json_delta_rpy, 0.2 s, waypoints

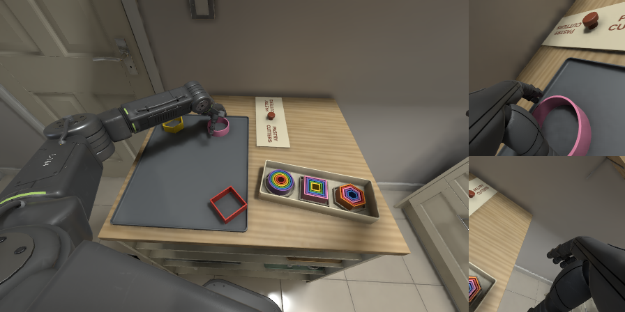R 466 -294 321, 0 0 -100, 100 0 0, 81, tips 13 -10 103, 18 89 104, 3 90 105, -11 90 102, -24 88 86. L 644 264 35, -1 0 -100, -100 7 1, 81, tips 11 15 101, 19 -99 100, 3 -100 104, -8 -34 55, -18 -33 50. Base. Head 18 51. Camera 126 24 529, 60 20 -77, 32 -95 0

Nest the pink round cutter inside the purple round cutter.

{"right": {"position": {"x": -0.1, "y": -0.1, "z": 0.0}}, "left": {"position": {"x": 0.1, "y": -0.3, "z": -3.9}, "rotation": {"roll": 0.0, "pitch": -0.1, "yaw": 0.0}, "thumb": {"thumb_x": 0.2, "thumb_y": -0.8, "thumb_z": 0.5}, "index": {"index_x": -0.1, "index_y": 0.2, "index_z": 0.5}, "middle": {"middle_x": 0.0, "middle_y": 0.9, "middle_z": 0.1}, "ring": {"ring_x": 0.0, "ring_y": -0.1, "ring_z": -0.6}, "little": {"little_x": 0.2, "little_y": 0.0, "little_z": -0.5}}, "base": {"forward": -0.1, "left": -0.1, "turn_left": 0.0}}
